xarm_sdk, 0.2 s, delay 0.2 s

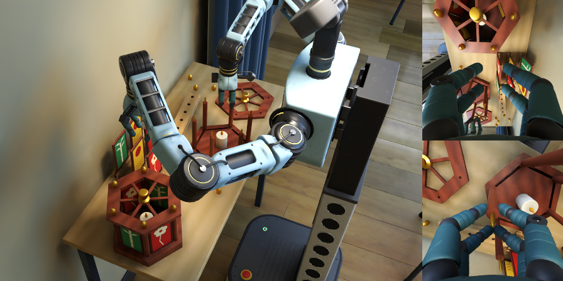R 348 -92 157, 0 0 -100, -40 92 0, 11, tips 19 -13 131, 19 14 131, -19 9 129, -19 -6 128. L 444 299 340, 0 0 -100, 100 0 0, 27, tips 18 22 131, 19 -22 131, -19 -21 131, -19 22 131. Base. Camera -65 1085 1285, 25 -64 -73, -92 -39 2
right.set_servo_cartesian([347.8, -92.5, 157.4, -179.9, 0.3, -156.4])
right.set_gripper_position(83)
right.move_thumb(18.6, -13.3, 130.8)
right.move_index(18.6, 13.8, 131.1)
right.move_middle(-18.6, 8.5, 128.5)
right.move_ring(-18.6, -6.4, 128.4)
left.set_servo_cartesian([444.1, 299.3, 340.1, 179.8, 0.2, 89.7])
left.set_gripper_position(208)
left.move_thumb(18.5, 21.9, 131.0)
left.move_index(18.6, -21.6, 131.0)
left.move_middle(-18.6, -21.2, 130.6)
left.move_ring(-18.6, 21.8, 131.0)
base.move(0.0, 0.0, 0.0)

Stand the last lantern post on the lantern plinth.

right.set_servo_cartesian([347.5, -92.2, 150.0, -179.9, 0.3, -156.4])
right.set_gripper_position(0)
right.move_thumb(18.6, -8.3, 128.9)
right.move_index(18.6, 5.7, 128.1)
right.move_middle(-18.6, 8.0, 128.2)
right.move_ring(-18.6, -6.0, 128.1)
left.set_servo_cartesian([444.1, 299.4, 340.0, 179.9, 0.2, 89.7])
left.set_gripper_position(212)
left.move_thumb(18.5, 22.1, 131.0)
left.move_index(18.6, -22.0, 131.0)
left.move_middle(-18.6, -21.5, 130.7)
left.move_ring(-18.6, 22.2, 131.0)
base.move(-0.1, 0.1, 0.0)
